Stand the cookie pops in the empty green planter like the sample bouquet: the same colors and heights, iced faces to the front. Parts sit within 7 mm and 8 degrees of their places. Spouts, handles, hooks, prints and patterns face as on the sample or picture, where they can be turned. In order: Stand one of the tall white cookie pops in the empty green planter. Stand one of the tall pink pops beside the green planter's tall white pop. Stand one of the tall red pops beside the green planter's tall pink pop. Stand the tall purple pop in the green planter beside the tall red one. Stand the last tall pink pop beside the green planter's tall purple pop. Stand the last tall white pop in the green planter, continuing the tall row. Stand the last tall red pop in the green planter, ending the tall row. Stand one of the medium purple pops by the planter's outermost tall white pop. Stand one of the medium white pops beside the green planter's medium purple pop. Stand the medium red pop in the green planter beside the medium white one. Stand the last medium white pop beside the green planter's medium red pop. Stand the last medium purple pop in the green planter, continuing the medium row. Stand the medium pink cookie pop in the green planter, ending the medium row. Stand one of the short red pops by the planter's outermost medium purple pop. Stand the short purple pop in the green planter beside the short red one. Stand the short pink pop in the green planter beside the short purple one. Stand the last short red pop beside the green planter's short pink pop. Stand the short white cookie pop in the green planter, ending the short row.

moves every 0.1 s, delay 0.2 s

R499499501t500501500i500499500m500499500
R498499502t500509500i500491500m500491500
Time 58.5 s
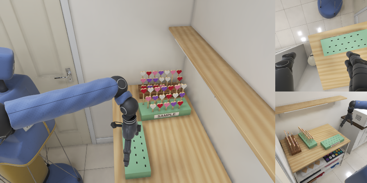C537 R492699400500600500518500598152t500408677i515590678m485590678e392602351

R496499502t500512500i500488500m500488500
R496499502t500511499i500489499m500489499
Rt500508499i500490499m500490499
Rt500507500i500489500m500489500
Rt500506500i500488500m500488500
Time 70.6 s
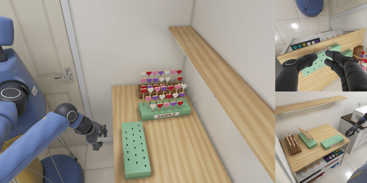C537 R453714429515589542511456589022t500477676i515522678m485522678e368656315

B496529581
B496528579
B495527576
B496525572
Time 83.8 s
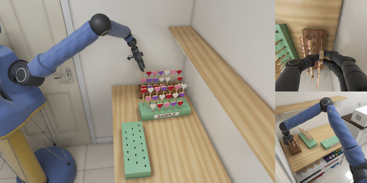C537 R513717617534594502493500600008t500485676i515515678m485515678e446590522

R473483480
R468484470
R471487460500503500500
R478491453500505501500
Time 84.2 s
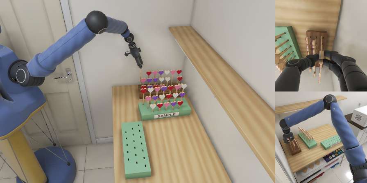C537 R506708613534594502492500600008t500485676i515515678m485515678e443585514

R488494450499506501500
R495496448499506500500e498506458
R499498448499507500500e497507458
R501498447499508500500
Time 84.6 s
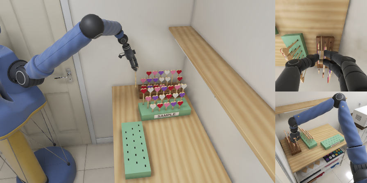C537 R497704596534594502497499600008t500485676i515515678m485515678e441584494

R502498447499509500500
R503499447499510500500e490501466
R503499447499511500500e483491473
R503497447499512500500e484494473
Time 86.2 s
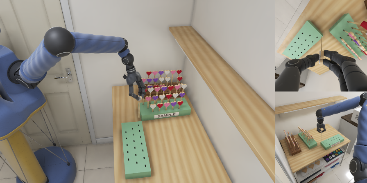C537 R504704501526594477569498573008t500485676i515515678m485515678e416581442

R504499448499516499500e493501491
R504499449499515499500
R504498449499514500500
R504499449500513500500
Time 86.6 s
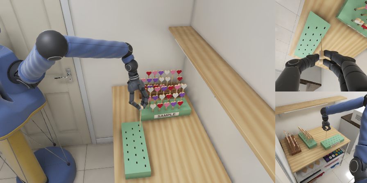C537 R506704478520594472585498553008t500485676i515515678m485515678e411582436

R504500448500512499500
R504500447499512499500
R504500448499511499500
R504500450499509500500
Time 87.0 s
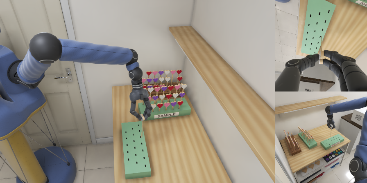C537 R508705458514594469593498537008t500485676i515515678m485515678e407583430

R503501452499507500500
R503502457499506499500
R503502463500505499500
R502502468500504500500
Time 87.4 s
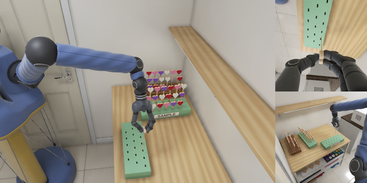C537 R510706432509594467598498521008t500485676i515515678m485515678e405585426

R501503475499503500500e506506500
R500503482499503499500
R500503489
R500502494
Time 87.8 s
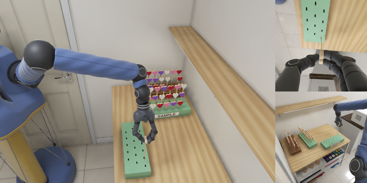C537 R512708417507594467599498515008t500485676i515515678m485515678e404587424

R499501498
hold
hold
R499498500
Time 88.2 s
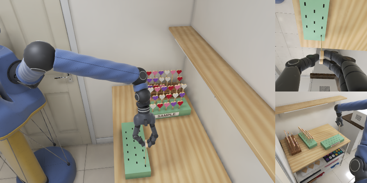C537 R512709413507594466599497513008t500485676i515515678m485515678e404587423

hold
hold
R499498502
hold
hold
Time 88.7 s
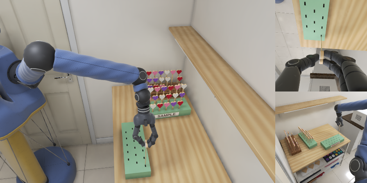C537 R512709413507594466599497513008t500485676i515515678m485515678e404587423

R499499501
hold
Rt500506498
hold
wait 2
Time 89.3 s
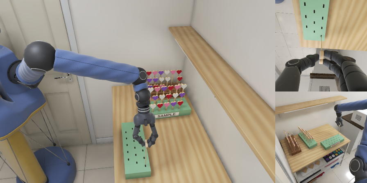C537 R512710414507594466599497513008t500485676i515515678m485515678e404587423

hold
R499504500
R499509499
R499510499
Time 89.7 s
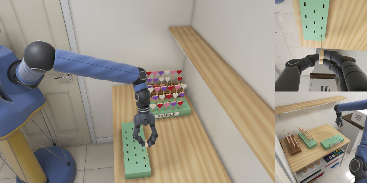C537 R512710414507594466599497513008t500484676i515515678m485514678e404587423

R499509500
R499509501
R499510501500501500500
R499513500501501500500
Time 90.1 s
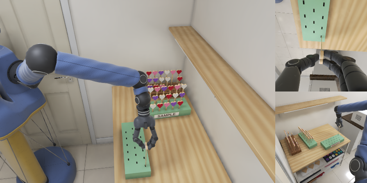C537 R512715413507594466599497513008t500484676i515514678m485514678e405590422

R498515499
R497514498501500499500
R497511500
R497506501
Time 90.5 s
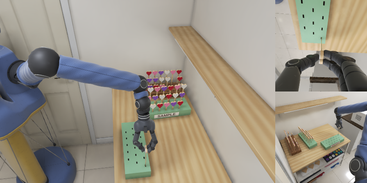C537 R512721413507594467599497512008t500484676i515514678m485514678e407593421

hold
hold
hold
R499498500t500505498i500496498m500496498
R499497500t500502499i500498499m500499499
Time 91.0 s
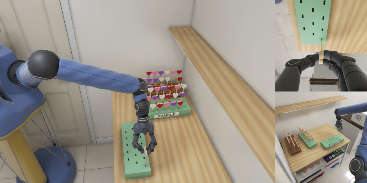C537 R512724413508594467599496512008t500484676i515514678m485514678e407594420

R498494500t500499500i500501500m500501500
R498490501t500498500i500502500m500502500
R499481501t500497500i500503500m500503500
R499475502t500496500i500504500m500504500
R500477513500498500500t500496500i500504500m500504500
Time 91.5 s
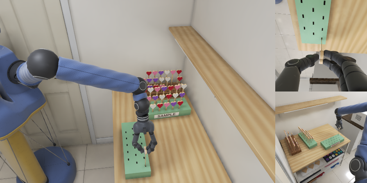C537 R511722413508594467599496512011t500483676i515516678m485516678e406593420

R502485527500496500500t500497500i500503500
R504490540499495500500t500498500i500502500m500502500
R506492549499494500500
R506492553500493500500
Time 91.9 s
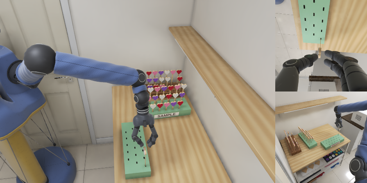C537 R512713419509594468599496515019t500478676i515520678m485520678e405589422

R505492553500492500500e518500517
R504493553500490500500e518500518
R505494553500489500500e518502517
R505494554500488500500
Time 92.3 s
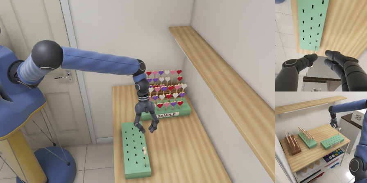C537 R515710441512594468597496525021t500477676i515521678m485521678e410588429

R505495554501488500500
R505495553501487500500
R506495552500486500500
R505496552500485500500
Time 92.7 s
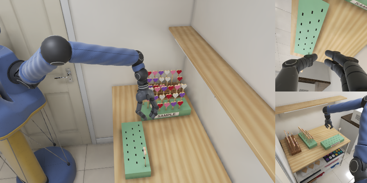C537 R518709465517594470591497542021t500477676i515521678m485521678e416587436

R505496553500484501500e518503520
R505496552500484500500e517502521
R505497552500483500500e517504520
R505497552501483500500e517506519
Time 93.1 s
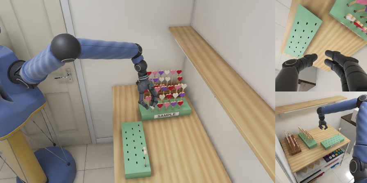C537 R521707489523594474579498562021t500477676i515521678m485521678e423587444

R506497552501483500500
R506498552500483500500
R506499553500483500500
R505499552500484500500e516505526
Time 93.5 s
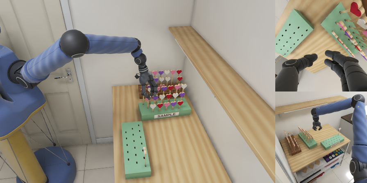C537 R525707512528594480561499580021t500477676i515521678m485521678e430588454

R505499552501485500500e515503528
R506499552501485500500
R506499552501485500500
R506500552501487500500
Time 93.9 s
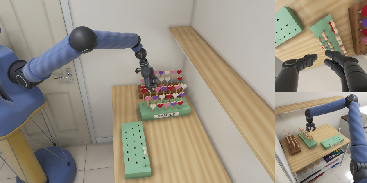C537 R528707536532594486540500592021t500477676i515521678m485521678e436588467

R507499551500488499500e512502538
R507499552500488499500e510501541
R506499553501489500500e510503541
R506500552501491500500e510504541
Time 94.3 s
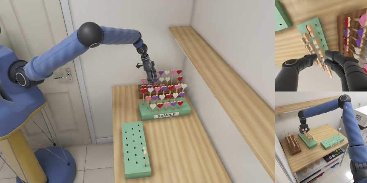C537 R532708560534594492520501598021t500477676i515521678m485521678e442588483

R507500551501492500500e509505543
R507501551501493499500e508507545
R507503552501493499500e507509546
R507505549501494500500e507511545
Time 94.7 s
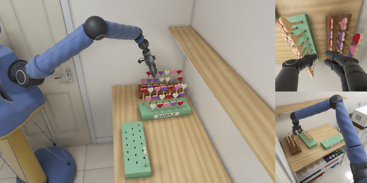C537 R535709583534594497506501600021t500477676i515521678m485521678e445587502

R506506544501495500500
R505507538501496499500
R504507531501497499500
R503506524501498499500e508518522
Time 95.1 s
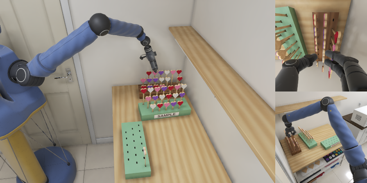C537 R539712606534594500497501600021t500477676i515521678m485521678e446590522

R501506518501498499500e511521513
R501505511e509518509
R500504505
R498501502
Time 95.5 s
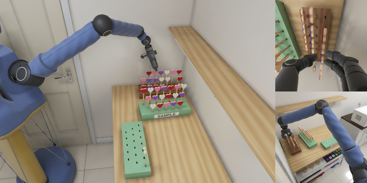C537 R541716617534594502493501600021t500477676i515521678m485521678e448596532

hold
hold
hold
hold
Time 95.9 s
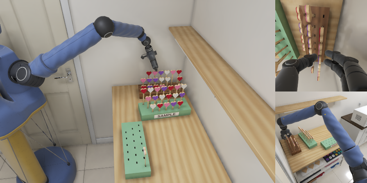C537 R541718619535594502493500600021t500477676i515521678m485521678e449597532

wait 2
R498497499
hold
R498498499
hold
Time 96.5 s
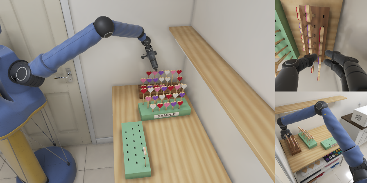C537 R541717619535594502493500600021t500477676i515521678m485521678e449597532

R498498499
R497501498
R494506497
R494512497
R496516498
R498514499t500504500i500496500m500496500
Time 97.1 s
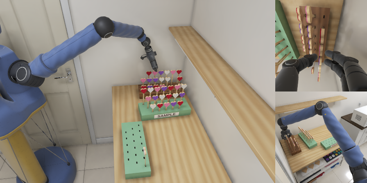C537 R540719618535594502493500600021t500477676i515521678m485521678e450598531

R498508500
R498503501t500504500i500496500
R498500502t500504500i500496500m500496500
Rt500504500i500496500m500496500
